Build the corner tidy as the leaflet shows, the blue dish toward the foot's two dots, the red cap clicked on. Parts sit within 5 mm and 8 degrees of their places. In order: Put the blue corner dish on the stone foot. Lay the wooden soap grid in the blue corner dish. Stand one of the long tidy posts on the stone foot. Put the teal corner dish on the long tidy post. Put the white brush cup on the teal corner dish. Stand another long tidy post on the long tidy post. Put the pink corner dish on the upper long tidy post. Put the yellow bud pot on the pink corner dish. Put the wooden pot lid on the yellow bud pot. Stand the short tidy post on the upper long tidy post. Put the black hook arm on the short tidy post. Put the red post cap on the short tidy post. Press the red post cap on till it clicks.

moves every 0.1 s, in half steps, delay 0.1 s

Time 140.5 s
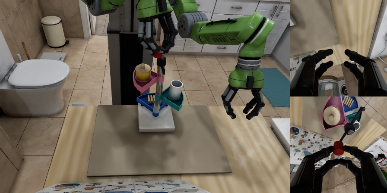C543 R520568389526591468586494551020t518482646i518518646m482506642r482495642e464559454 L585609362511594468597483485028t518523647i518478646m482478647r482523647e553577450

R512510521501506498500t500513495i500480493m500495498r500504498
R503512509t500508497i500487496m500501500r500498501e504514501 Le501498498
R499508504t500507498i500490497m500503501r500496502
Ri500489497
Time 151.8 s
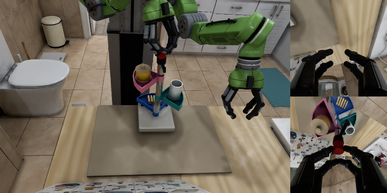C543 R521576394527589463587494549021t518481646i518518646m482505642r482494642e461568460 L585609362511594468597483485028t518523647i518478646m482478647r482523647e553577450

R498506503
R499508502502500501500
hold
hold
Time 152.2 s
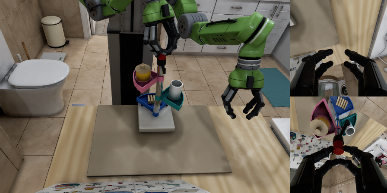C543 R522578394526589464587494549021t518481646i518518646m482505642r482494642e461568460 L585609362511594468597483485028t518523647i518478646m482478647r482523647e553577450

R496500502
hold
R498500503
hold
Rt500512495i500482493m500493497r500507497
Rt500504499i500494498m500498499r500502499
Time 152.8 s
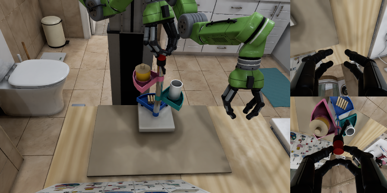C543 R522578394526589464587494549023t518480647i518520646m482506642r482493642e461568460 L585609362511594468597483485028t518523647i518478646m482478647r482523647e553577450

Rt500499500i500501500m500501500r500499500
Rt500499500i500501500m500501500r500499500
Rt500498500i500501500m500502500r500498500
Rt500498500i500502500m500502500r500498500
Rt500495500i500505500m500508501r500492501
Rt500490500i500510500m500518503r500483503
